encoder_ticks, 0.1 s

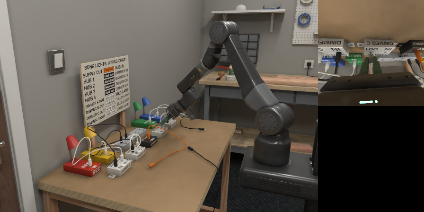R joints 25 45 88 75 25 -99, 626 -179 63, 71 12 -70, -17 99 0, 12. Torso joints 425. Base. Camera 81 1183 567, 37 -89 -27, -92 -38 -1
2328,2558,3047,2897,2331,924,12,425,0,0,2048

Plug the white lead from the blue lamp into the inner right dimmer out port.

2331,2567,3046,2913,2331,904,0,425,0,0,2048
